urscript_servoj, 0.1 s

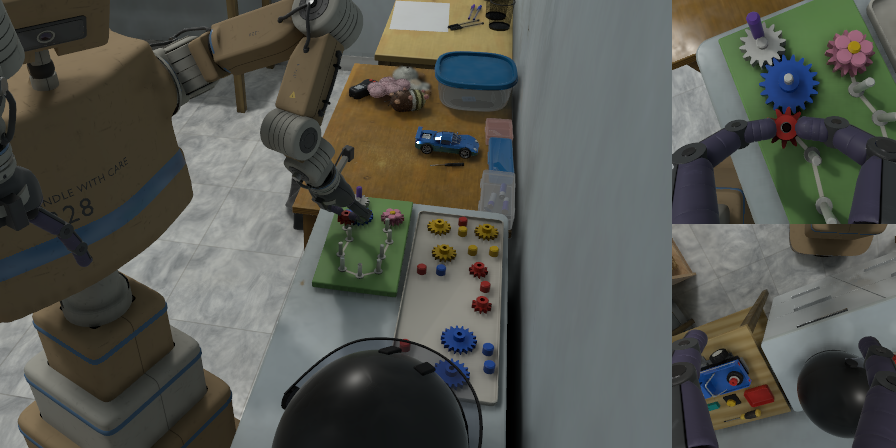R joints 167 11 -146 85 -84 72 37, 344 -278 357, 0 0 -100, 0 100 0, 126, tips 0 -74 146, 0 74 147. L joints 123 19 -139 126 -76 8 5, 310 382 43, -3 53 -84, 100 5 -1, 13, tips 0 17 130, 0 -13 131. Torso joints 433. Base. Camera 921 -544 856, -45 66 -60, 83 56 0
servoj([2.9232, 0.1978, -2.5514, 1.4862, -1.4743, 1.2637, 0.6475]) # right
rq_move(0) # right
set_thumb([0.000, -0.074, 0.146]) # right
set_index([0.000, 0.074, 0.147]) # right
servoj([2.1437, 0.3335, -2.4342, 2.1983, -1.3216, 0.1374, 0.0857]) # left
rq_move(229) # left
set_thumb([0.000, 0.017, 0.130]) # left
set_index([0.000, -0.013, 0.131]) # left
set_torso([0.433])
set_base([0.000, 0.000, 0.0000])

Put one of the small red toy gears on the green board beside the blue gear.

servoj([2.1248, 0.3315, -2.4378, 2.1983, -1.3165, 0.1113, 0.1025]) # left
rq_move(255) # left
set_thumb([0.000, 0.013, 0.128]) # left
set_index([0.000, -0.005, 0.127]) # left
set_base([0.000, 0.000, -0.0004])
